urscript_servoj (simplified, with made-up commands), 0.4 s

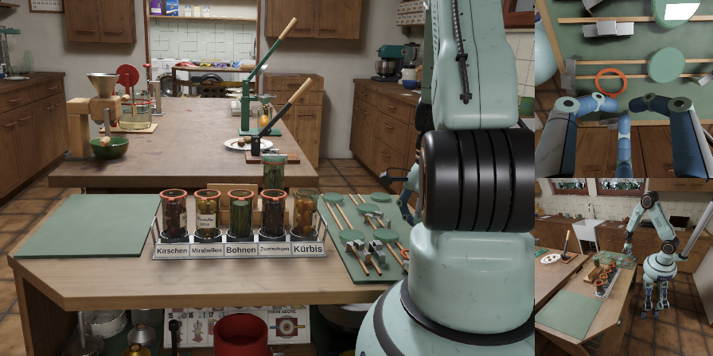R joints 129 36 122 14 27 0, -292 -324 71, -1 -1 -100, -78 -62 1, 17, tips 0 -17 133, 14 8 132, -14 8 132. Torso joints 268. Base. Camera 407 341 465, -42 -86 -30, -90 43 3
servoj([2.2525, 0.6314, 2.1316, 0.2472, 0.4744, -0.0043])
rq_move(225)
set_thumb([0.000, -0.017, 0.133])
set_index([0.014, 0.008, 0.132])
set_middle([-0.014, 0.008, 0.132])
set_torso([0.268])
set_base([0.000, 0.000, 0.0000])

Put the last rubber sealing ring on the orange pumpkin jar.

servoj([2.2700, 0.6539, 2.1128, 0.3883, 0.5304, -0.6238])
set_index([0.014, 0.007, 0.132])
